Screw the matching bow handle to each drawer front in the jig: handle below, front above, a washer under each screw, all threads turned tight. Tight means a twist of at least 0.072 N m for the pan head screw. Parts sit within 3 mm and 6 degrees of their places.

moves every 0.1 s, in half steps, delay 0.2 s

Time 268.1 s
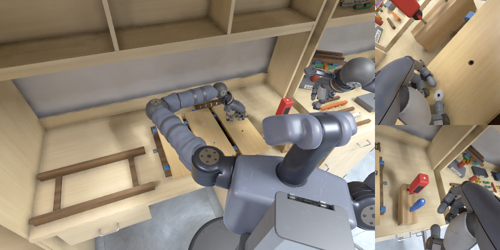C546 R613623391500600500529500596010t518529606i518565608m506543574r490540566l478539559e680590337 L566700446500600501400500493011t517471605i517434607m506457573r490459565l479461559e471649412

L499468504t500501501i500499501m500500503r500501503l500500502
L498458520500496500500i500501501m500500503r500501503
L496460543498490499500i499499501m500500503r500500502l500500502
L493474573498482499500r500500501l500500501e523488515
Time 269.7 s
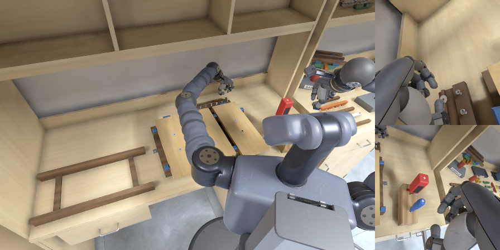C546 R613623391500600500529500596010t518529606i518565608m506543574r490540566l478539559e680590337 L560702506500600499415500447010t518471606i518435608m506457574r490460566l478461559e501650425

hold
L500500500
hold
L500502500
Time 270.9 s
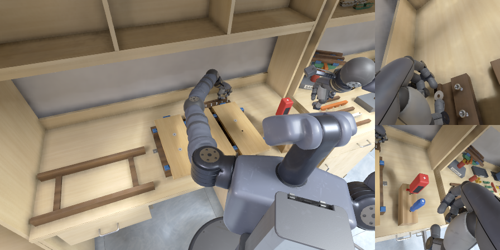C546 R613623391500600500529500596010t518529606i518565608m506543574r490540566l478539559e680590337 L560714510500600500418500443010t518471606i518435608m506457574r490460566l478461559e510658426

Lt500496500i500504500
Lt500495500
Li500504500
Li501504500
Lt499500500i500502500
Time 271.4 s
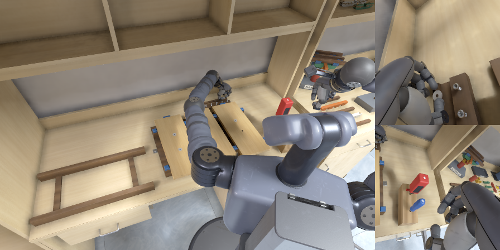C546 R613623391500600500529500596010t518529606i518565608m506543574r490540566l478539559e680590337 L561714510500600500418500443006t518468606i518438607m506457574r490460566l478461559e510658426

Lt500501499
Lt500499498i500502498m500500497r500500497l501500497
hold
Lt501497499i501504499m500500497r500500497
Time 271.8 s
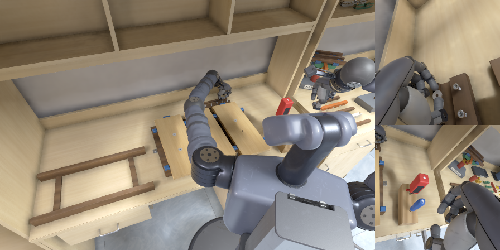C546 R613623391500600500529500596010t518529606i518565608m506543574r490540566l478539559e680590337 L561714510500600500418500443004t517467606i518439607m506457574r490460566l478461559e510658426

Lt500497499m500500497r500500497l500500498
Lm500500497l500500498
L500500500m500500497r500500497l500499498
L500490500m500500497r500499497l501499498
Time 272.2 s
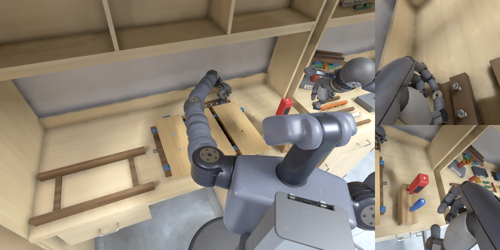C546 R613623391500600500529500596010t518529606i518565608m506543574r490540566l478539559e680590337 L560714510500600500418500443004t518467606i519440607m506457570r490460562l479461556e510658426

L500480500
L500470500m500499498l500499498
L501464498500502500500
L500452485500506500500m500499498r500499499
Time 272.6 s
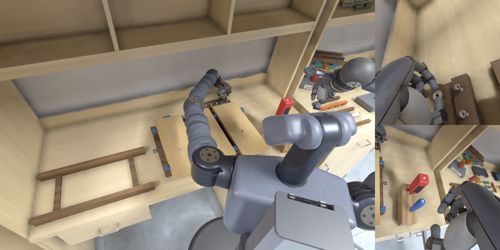C546 R613623391500600500529500596010t518529606i518565608m506543574r490540566l478539559e680590337 L560713510500600500418500443004t518467606i519440608m506457566r490459559l479460553e509657426

L499442468500510500500e453464497
L497446439500520500500
L499458410500530500500
L502468394498530499500
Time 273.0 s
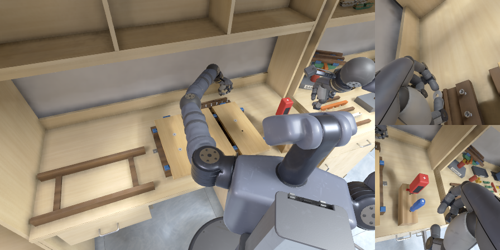C546 R613623391500600500529500596010t518529606i518565608m506543574r490540566l478539559e680590337 L560701506500600500415500448004t517467606i519440608m506456564r490458558l478459552e500650424

L507474390498526499500e424488474
L513480389498524499500e436486471
L518482389498522499500e447484474
L520484389498518499500
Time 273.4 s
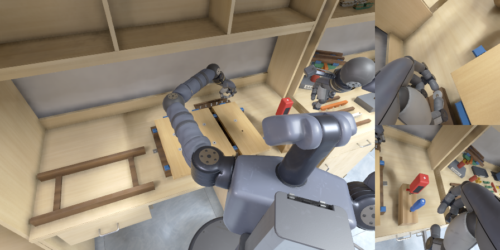C546 R613623391500600500529500596010t518529606i518565608m506543574r490540566l478539559e680590337 L561695483500600501406500467004t517467606i519440608m506456564r490458558l478459552e483647419

L521484392498516499500
L522486390498516499500
L524488390498514499500
L524488390498514499500
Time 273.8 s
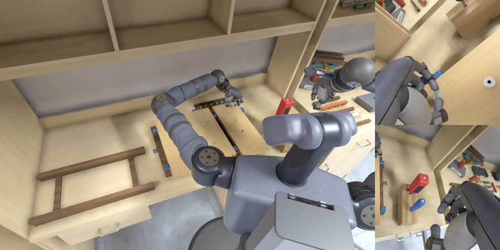C546 R613623391500600500529500596010t518529606i518565608m506543574r490540566l478539559e680590337 L565691460500600501402500479004t517467606i519440608m506456564r490458558l478459552e474646414

L522486394498514499500e488486490
L520490404500512500500
L517498420500510500500
L511518449498508499500
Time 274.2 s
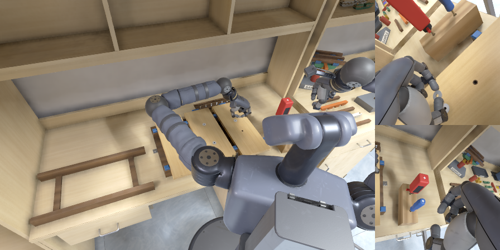C546 R613623391500600500529500596010t518529606i518565608m506543574r490540566l478539559e680590337 L569689440500600500401500488004t517467606i519440608m506456564r490458558l478459552e471644412

L504532478
L502528494
hold
hold
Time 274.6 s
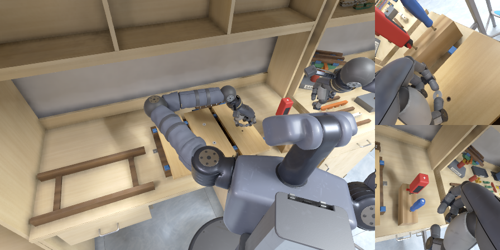C546 R613623391500600500529500596010t518529606i518565608m506543574r490540566l478539559e680590337 L572693428500600500400500493004t517467606i519440608m506456564r490458558l478459552e470645411

hold
L500510500
L499520498
L499524498
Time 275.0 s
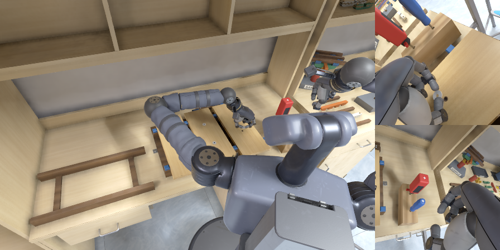C546 R613623391500600500529500596010t518529606i518565608m506543574r490540566l478539559e680590337 L572694428500600500400500493004t517467606i519440608m506456564r490458558l478459552e470646411

L501520498
L500516500
L500512500i500503499
Lt500499500i500501500
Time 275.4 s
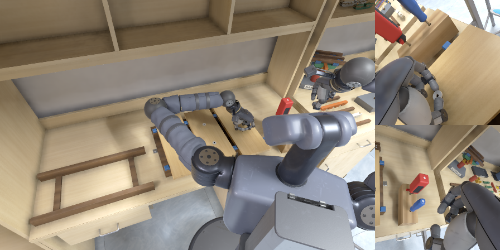C546 R613623391500600500529500596010t518529606i518565608m506543574r490540566l478539559e680590337 L572698427500600500400500493004t517467606i519440608m506456564r490458558l478459552e470647411

Lt500501500i500499500
Lt500503501i500498500
L500500500t500504501i500496500
Lt500504500i499495500m500501504r500501502l500501502
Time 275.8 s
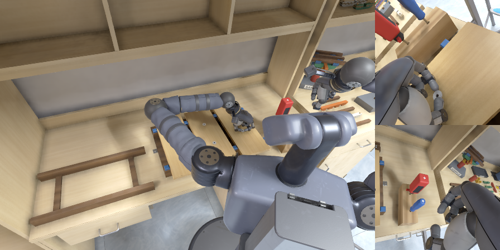C546 R613623391500600500529500596010t518529606i518565608m506543574r490540566l478539559e680590337 L572699428500600500400500493005t517468606i518440608m506456564r490458558l478459552e470648411

Lm500500506r500503503
Lm500500506r500501506l500502505
Lm500500506
Ll500500503
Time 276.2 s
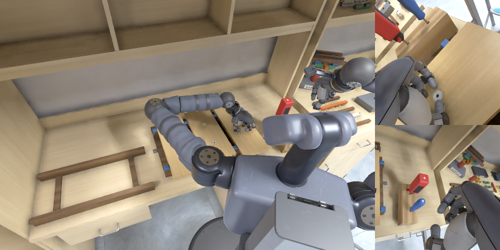C546 R613623391500600500529500596010t518529606i518565608m506543574r490540566l478539559e680590337 L572699428500600500400500493011t517472607i518435608m506456567r490460559l478460554e470648411

Lm500500503r500500502l501500502
Lr500500502
Ll500500502
L501498498l500500501
L501486498
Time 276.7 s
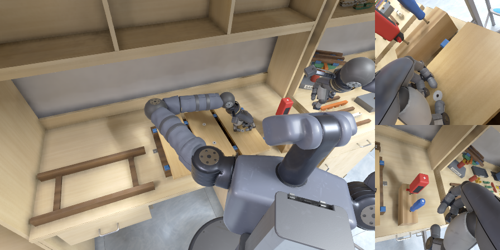C546 R613623391500600500529500596010t518529606i518565608m506543574r490540566l478539559e680590337 L572699428500600500400500493012t518472606i517434608m506456574r490460565l479461559e470648411

L500472500
L500460500e504480501
Re499502502 L500458500e502476501
L500472500
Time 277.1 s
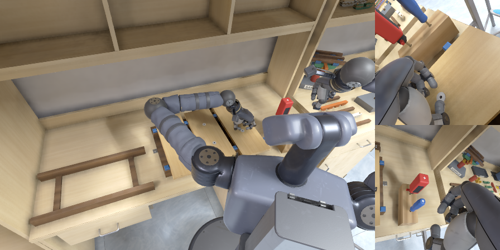C546 R613623391500600500529500596010t518529606i518565608m506543574r490540566l478539559e680590337 L572696427500600500400500493012t518472606i517434608m506456574r490460566l479461559e470647411

L500490500499500502500
hold
hold
B500500501
